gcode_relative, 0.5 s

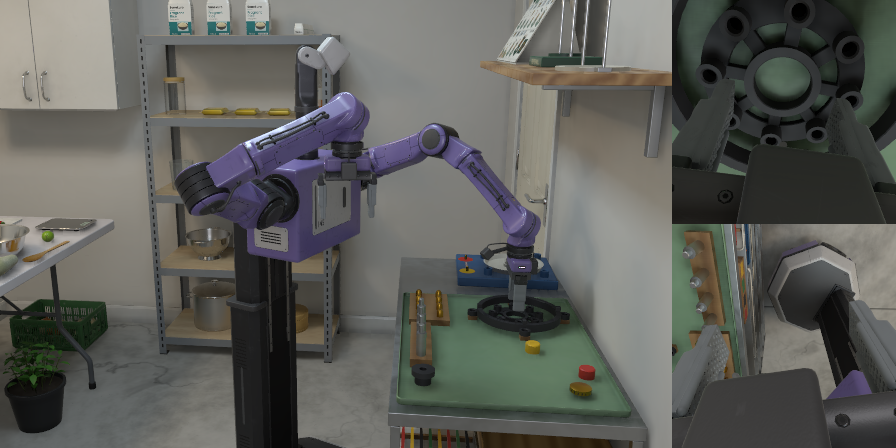R 346 -295 359, 0 0 -100, -81 -59 0, 94. L 605 147 58, 0 0 -100, 42 -91 0, 72. Base. Camera 1060 -1536 705, -50 83 -25, 86 51 0

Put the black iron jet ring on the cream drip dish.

T2 G91 G1 X-0.6 Y1.9 Z-21.2 A0.0 B0.0 C-0.5 S72.0
